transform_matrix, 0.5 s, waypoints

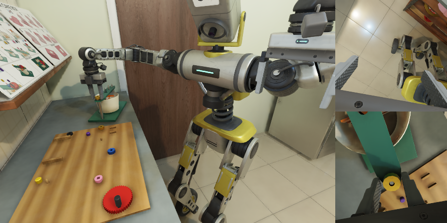R 348 -482 143, 0 1 -100, -64 77 1, 36. L 195 281 309, 0 0 -100, 0 -100 0, 110. Base. Camera 613 359 441, -59 -67 -44, -74 67 -3
right matrix: -0.767 -0.642 -0.001 0.348 -0.642 0.767 0.008 -0.482 -0.004 0.007 -1.000 0.143; gripper: 0.036
left matrix: 1.000 0.000 0.000 0.195 0.000 -1.000 0.000 0.281 0.000 0.000 -1.000 0.309; gripper: 0.110
base: 0.000 0.000 0.000

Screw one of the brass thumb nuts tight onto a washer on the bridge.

right matrix: 0.203 -0.979 -0.001 0.348 -0.979 -0.203 0.005 -0.482 -0.005 0.000 -1.000 0.144; gripper: 0.037
